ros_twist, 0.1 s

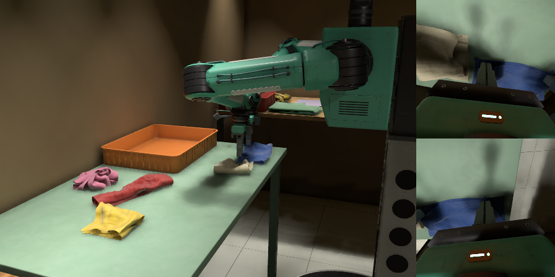R 465 -218 32, 1 0 -100, 11 -99 0, 2. L 454 -48 32, 1 0 -100, 10 -99 0, 1. Base. Camera 19 1396 489, 35 -90 -26, -93 -36 -1

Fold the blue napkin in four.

right_twist: {linear: {x: 0.000, y: 0.000, z: -0.036}, angular: {x: 0.00, y: 0.00, z: 0.00}}
right_gripper: {position: 0.003}
left_twist: {linear: {x: 0.000, y: 0.007, z: -0.035}, angular: {x: 0.00, y: 0.00, z: 0.00}}
left_gripper: {position: 0.003}
cmd_vel: {linear: {x: 0.000, y: 0.000}, angular: {z: 0.00}}
